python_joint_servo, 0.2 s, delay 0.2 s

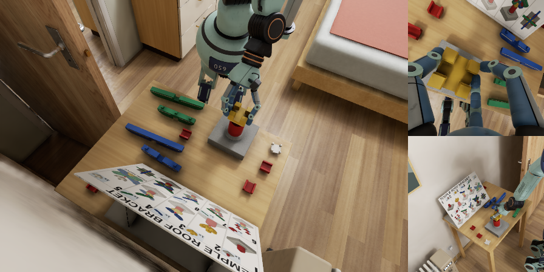R joints -21 6 142 70 -25 51, 401 69 155, 59 -15 -79, -26 -96 -1, 46, tips 0 -63 148, 14 7 146, -14 7 145. Torso joints 242. Camera 822 60 709, -49 -8 -87, -24 97 5
arm.servo_j([-0.374, 0.110, 2.471, 1.217, -0.443, 0.889])
arm.gripper.move(0.046)
arm.move_thumb(0.000, -0.063, 0.148)
arm.move_index(0.014, 0.007, 0.146)
arm.move_middle(-0.014, 0.007, 0.145)
torso.move(0.242)

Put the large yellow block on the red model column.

arm.servo_j([-0.370, 0.142, 2.471, 1.166, -0.449, 0.944])
arm.gripper.move(0.032)
arm.move_thumb(0.000, -0.053, 0.148)
arm.move_index(0.013, 0.000, 0.144)
arm.move_middle(-0.013, 0.001, 0.144)
